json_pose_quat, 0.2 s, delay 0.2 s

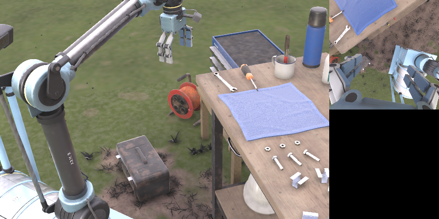R 346 494 1181, 1 3 -100, -2 -100 -3, 120. Camera 1057 -652 1849, -47 69 -55, 85 52 -7
{"arm": {"position": [0.346, 0.494, 1.181], "rotation": [0.016, -1.000, 0.010, -0.005], "gripper": 0.120}}

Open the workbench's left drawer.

{"arm": {"position": [0.373, 0.493, 1.110], "rotation": [0.123, -0.988, 0.078, -0.048], "gripper": 0.077}}
